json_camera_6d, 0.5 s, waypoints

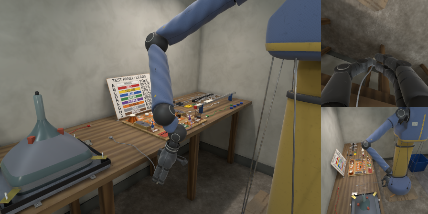R -1 331 939, -26 85 45, -37 34 -86, 4, tips 0 -16 176, 15 10 177, -15 13 177. Base. Camera 1232, 0 -96 -29
{"arm": {"position": [-0.001, 0.331, 0.939], "rotation": [0.891, 0.393, -0.227, -0.371, 0.342, -0.864], "gripper": 0.004, "thumb": [0.000, -0.016, 0.176], "index": [0.015, 0.010, 0.177], "middle": [-0.015, 0.013, 0.177]}, "base": [0.000, 0.000, 0.000]}

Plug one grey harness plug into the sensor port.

{"arm": {"position": [-0.011, 0.222, 0.944], "rotation": [0.836, 0.474, -0.277, -0.408, 0.200, -0.891], "gripper": 0.037, "thumb": [0.000, -0.031, 0.177], "index": [0.015, 0.029, 0.178], "middle": [-0.015, 0.030, 0.178]}, "base": [0.000, 0.000, 0.000]}
